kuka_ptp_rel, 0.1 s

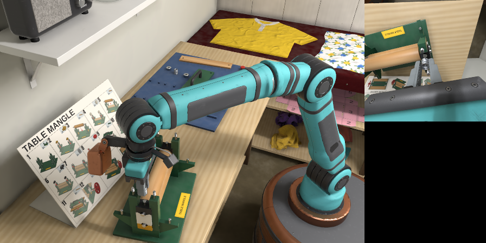R joints -49 23 67 0 90 42, 603 620 209, 0 0 -100, -12 99 0, 18. Base. Camera 299 1205 934, 25 -75 -61, -94 -33 1

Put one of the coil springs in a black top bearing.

PTP_REL {A1 -0.02, A2 0.04, A3 0.76, A4 0.01, A5 -0.72, A6 0.03}
GRIP(13.9)
